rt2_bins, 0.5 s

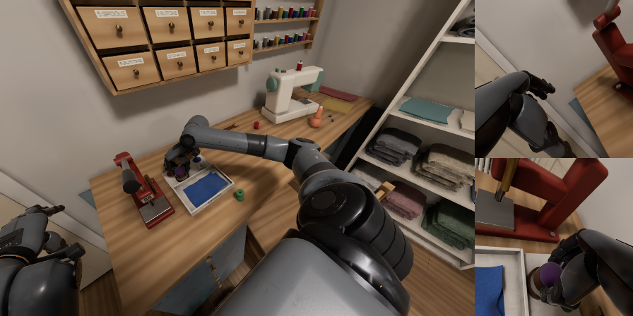R 612 -169 59, 0 0 -100, 59 81 0, 39, tips 17 19 124, 26 74 125, 6 74 125, -14 68 121. L 518 167 156, 43 0 -90, -90 1 -43, 96, tips 17 13 122, 29 -106 123, 6 -107 125, -18 -107 121. Base. Head -41 43. Camera 113 -54 555, 55 -48 -69, -66 -75 0

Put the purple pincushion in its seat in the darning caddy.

0 129 127 123 128 128 128 190 128 128 128 128 128 128 128 128 128 128 128 128 128 128 128 128 128 128 0 128 128 128 128 128 128 128 128 128 128 128 128 128 128 128 128 128
